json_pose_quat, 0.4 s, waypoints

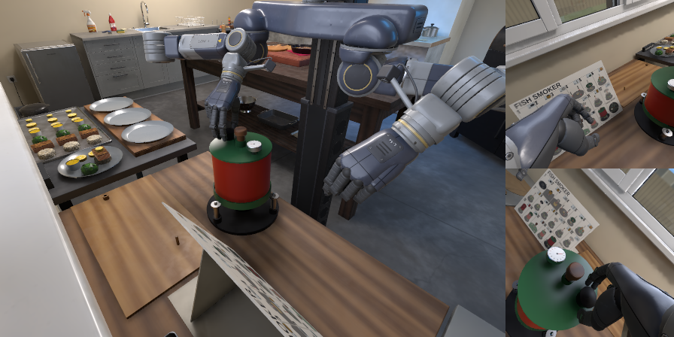R 340 -17 254, 2 2 -100, 94 34 2, 45, tips 15 16 124, 24 77 125, 6 77 125, -10 41 64, -21 39 59. L 367 349 282, -8 -37 -93, -98 20 0, 10, tips 15 -29 125, 16 -65 126, 6 -43 74, -10 -40 66, -22 -39 60. Base. Camera 741 526 582, -56 -61 -56, -74 67 0
{"right": {"position": [0.340, -0.017, 0.254], "rotation": [0.001, 0.573, 0.819, 0.012], "gripper": 0.045, "thumb": [0.015, 0.016, 0.124], "index": [0.024, 0.077, 0.125], "middle": [0.006, 0.077, 0.125], "ring": [-0.010, 0.041, 0.064], "little": [-0.021, 0.039, 0.059]}, "left": {"position": [0.367, 0.349, 0.282], "rotation": [0.148, 0.620, -0.761, 0.119], "gripper": 0.010, "thumb": [0.015, -0.029, 0.125], "index": [0.016, -0.065, 0.126], "middle": [0.006, -0.043, 0.074], "ring": [-0.010, -0.040, 0.066], "little": [-0.022, -0.039, 0.060]}, "base": [0.000, 0.000, 0.000]}

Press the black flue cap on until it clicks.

{"right": {"position": [0.341, -0.018, 0.286], "rotation": [-0.001, 0.573, 0.820, -0.002], "ring": [-0.010, 0.041, 0.066]}, "left": {"position": [0.367, 0.349, 0.281], "gripper": 0.011, "index": [0.015, -0.065, 0.126], "ring": [-0.010, -0.040, 0.067], "little": [-0.021, -0.039, 0.059]}}
